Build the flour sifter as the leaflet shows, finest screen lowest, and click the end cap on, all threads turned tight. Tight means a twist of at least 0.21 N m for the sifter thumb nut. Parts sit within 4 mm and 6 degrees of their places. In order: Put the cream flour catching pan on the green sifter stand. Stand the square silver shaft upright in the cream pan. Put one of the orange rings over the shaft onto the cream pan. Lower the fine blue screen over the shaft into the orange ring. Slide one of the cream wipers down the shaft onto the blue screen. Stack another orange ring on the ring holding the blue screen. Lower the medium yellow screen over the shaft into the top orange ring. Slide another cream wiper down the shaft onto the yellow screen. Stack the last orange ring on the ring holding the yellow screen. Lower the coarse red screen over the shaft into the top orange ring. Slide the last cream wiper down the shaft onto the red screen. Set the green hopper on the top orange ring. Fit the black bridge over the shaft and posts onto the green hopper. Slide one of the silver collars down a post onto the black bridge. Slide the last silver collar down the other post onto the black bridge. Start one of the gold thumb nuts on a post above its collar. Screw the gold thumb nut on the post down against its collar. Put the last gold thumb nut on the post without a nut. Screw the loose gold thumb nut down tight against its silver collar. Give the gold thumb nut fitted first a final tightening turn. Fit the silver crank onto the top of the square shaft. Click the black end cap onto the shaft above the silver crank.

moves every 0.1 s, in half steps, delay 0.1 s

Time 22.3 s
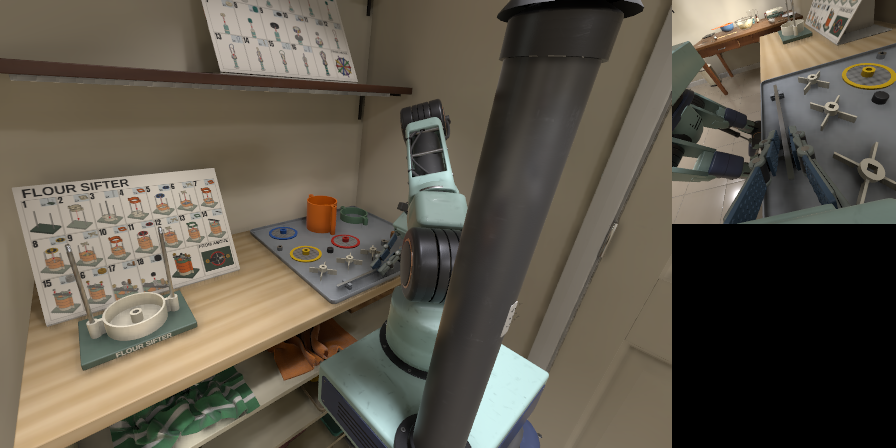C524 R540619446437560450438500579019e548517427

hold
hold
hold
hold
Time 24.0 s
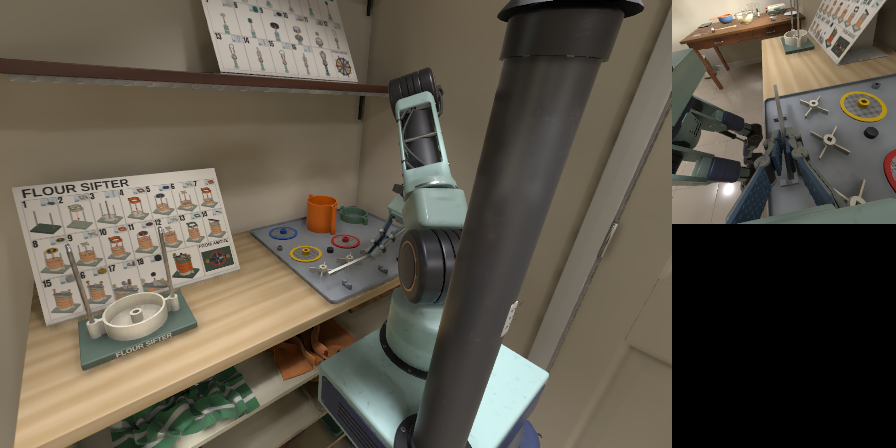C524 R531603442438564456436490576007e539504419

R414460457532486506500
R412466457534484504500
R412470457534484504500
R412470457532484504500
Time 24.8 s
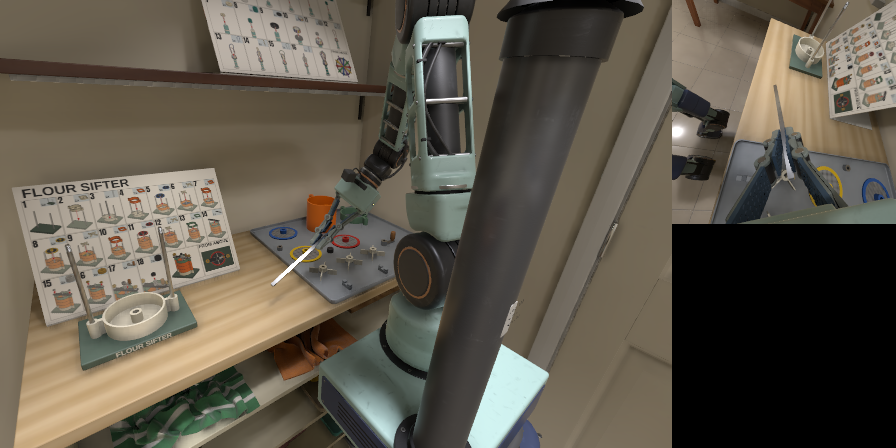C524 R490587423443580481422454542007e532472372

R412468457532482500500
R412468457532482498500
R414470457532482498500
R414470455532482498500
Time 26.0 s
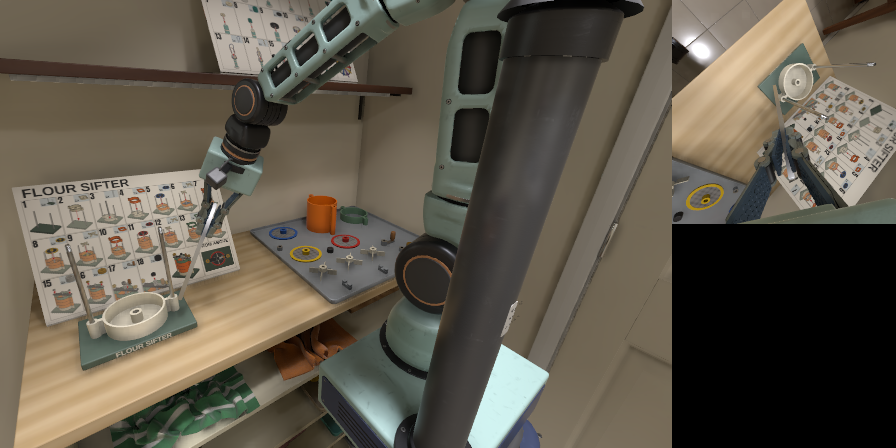C524 R435569396454587519412459474007e538468347

R412470457530482490500
R414472457528482488500e440510514
R418478461528482488500
R422486461530480488500
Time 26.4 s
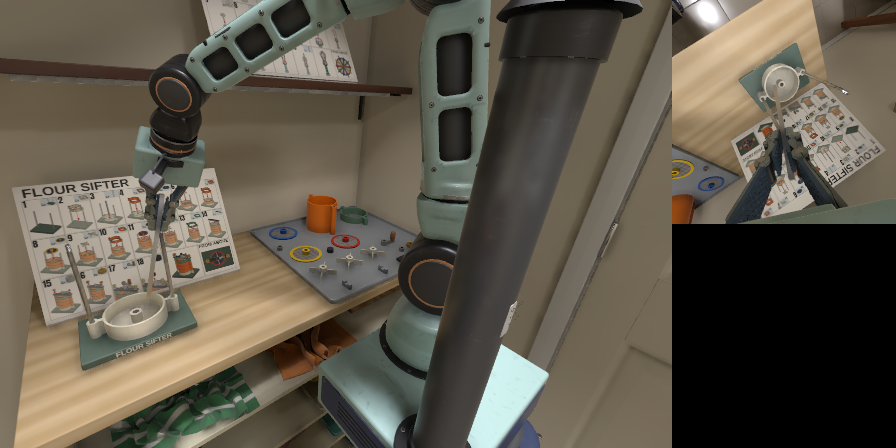C524 R414562386459585533415478453007e523470351

R434498467530482486500
R450512476526484488500
R472528488518486490500
R490534496512490494500
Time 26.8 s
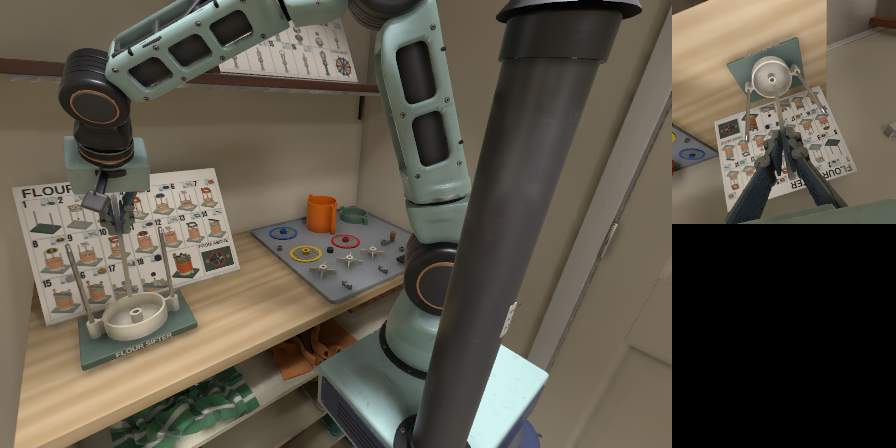C524 R403564380463582544419495441007e511473352

R500522500506496496500
R500506498502498498500
hold
hold
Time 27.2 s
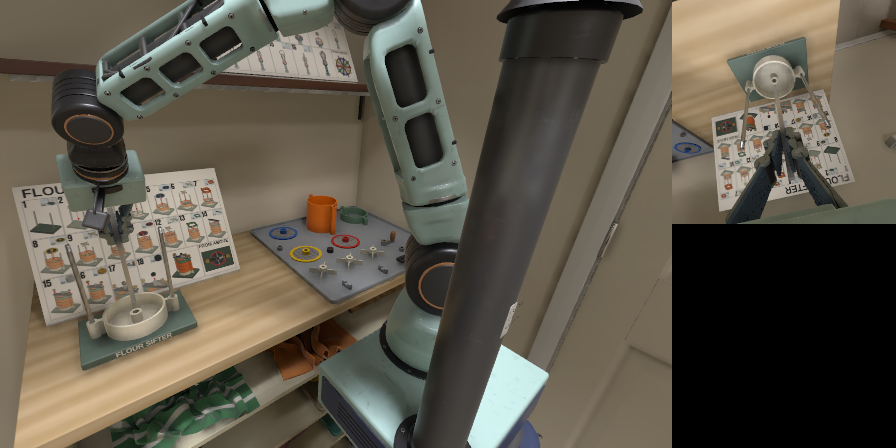C524 R402568380464581546421500439007e507474351

hold
R502504500
R502510500
R500512500502500502500
R500510500
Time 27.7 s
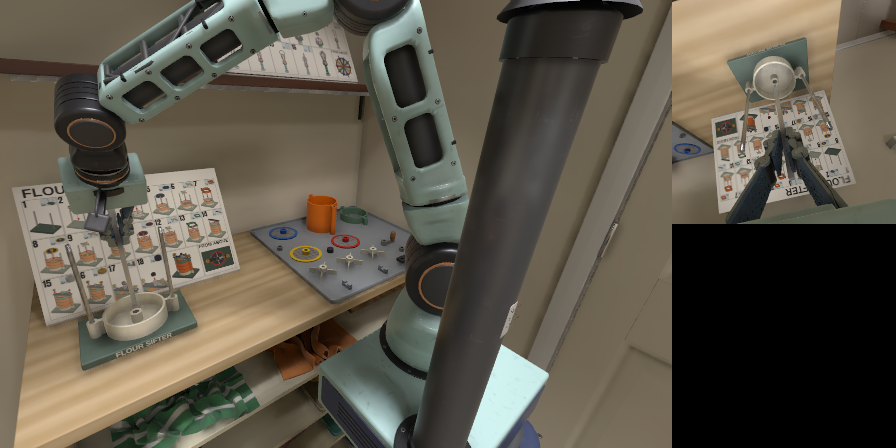C524 R402569380464581546421500439007e507475351

R500510500
R500510500
R500510500
R500510500
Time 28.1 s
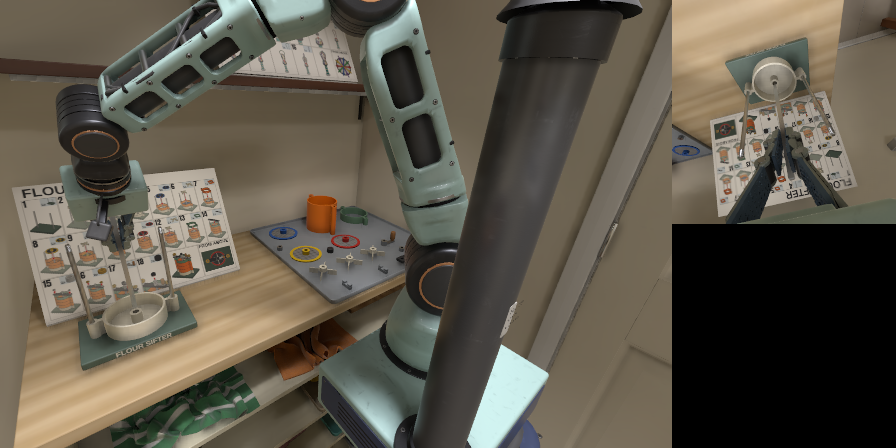C524 R402572380463580547421500439007e506475351

R500510500
R500510500
R500510500
R502510500
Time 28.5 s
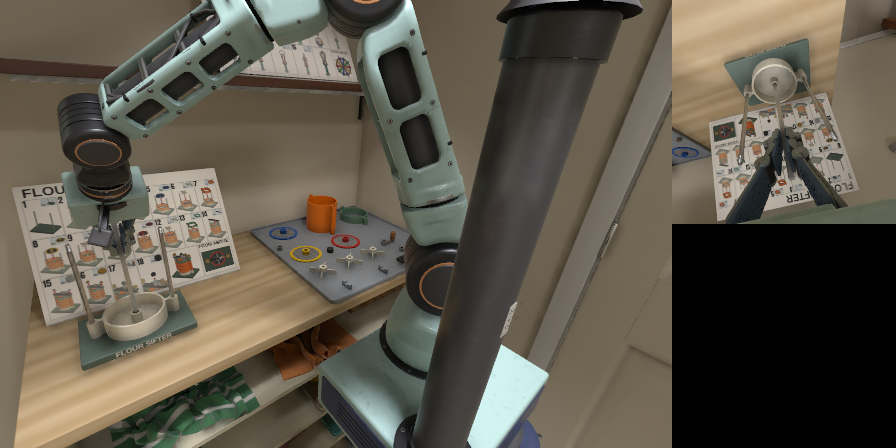C524 R402574380463580547421500439007e505475351

R502512500
R500512500
R500510500
R500510500
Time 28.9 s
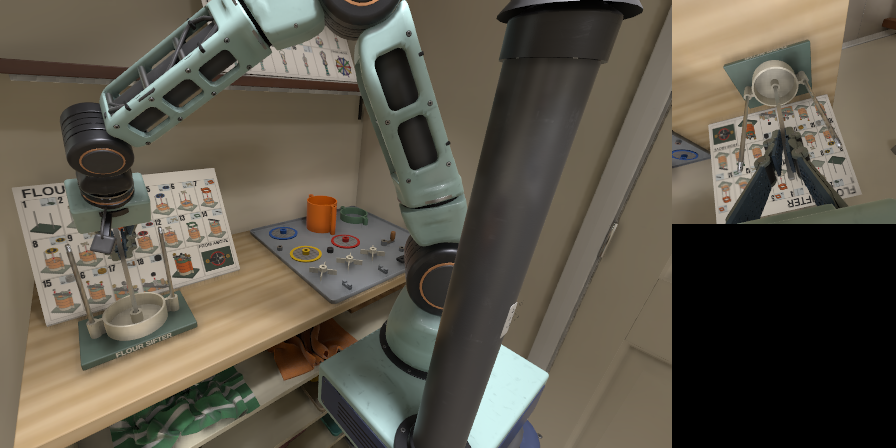C524 R402576380463580547421500439007e504476351

R500510500
R500510500
R500510500
R500508500
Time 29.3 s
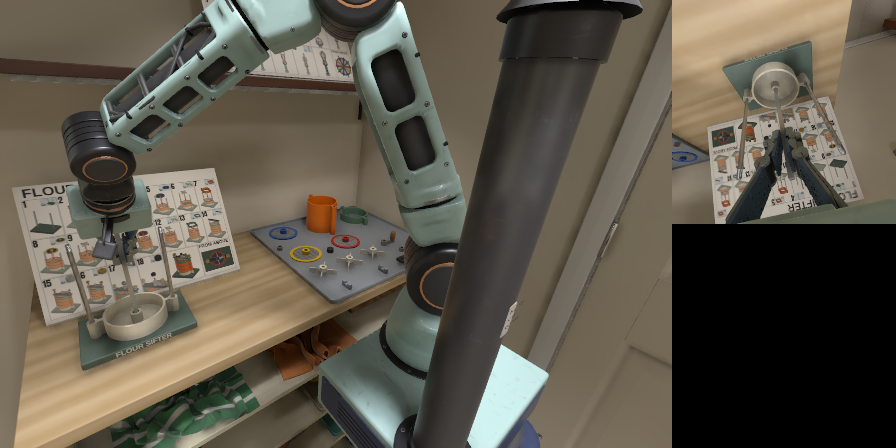C524 R402579380463580547421500439007e503477351

R500504500
hold
hold
R500504500500500500513
hold
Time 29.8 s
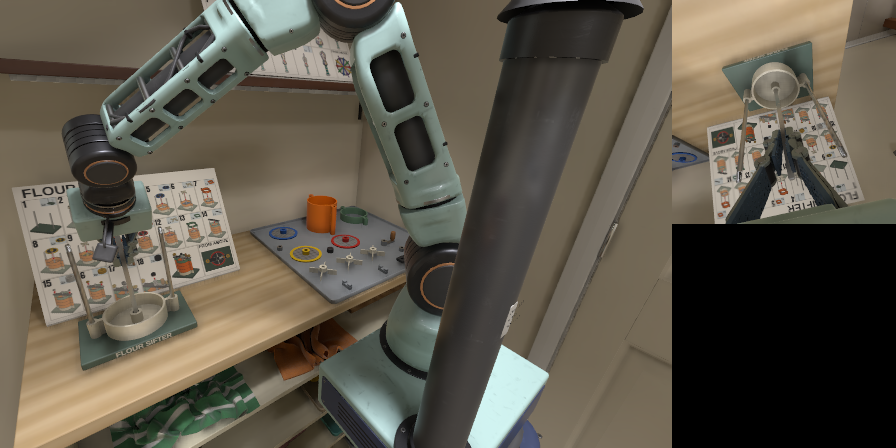C524 R402579380463580547421500439007e502477351

R500502500
hold
hold
hold
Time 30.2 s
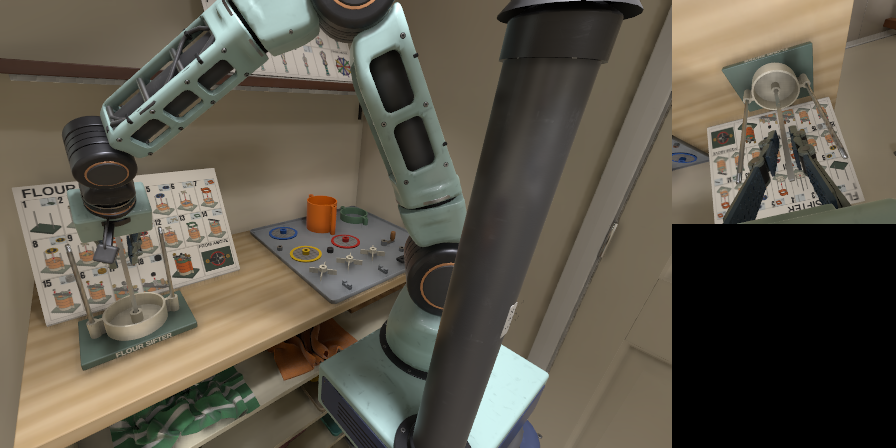C524 R402580380463580547421500439020e502477351

hold
R500472500
R500442500
R502418502
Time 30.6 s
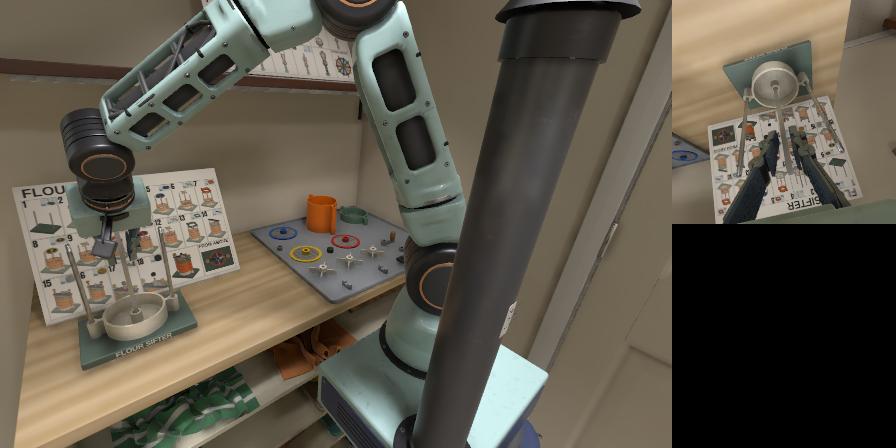C524 R402576380463580547421500439020e503476351

R506408508498502500500
R516412522496506500500
R528426536494510500500
R544456556492516498500
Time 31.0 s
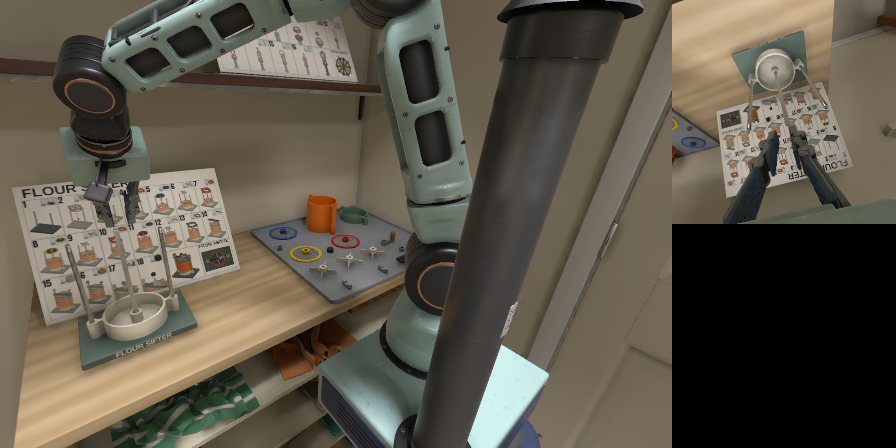C524 R406555384465582546419498442020e515472351

R555482570490522498530
R565502577490524498500
R569510575490524498500
R573516575492524498500
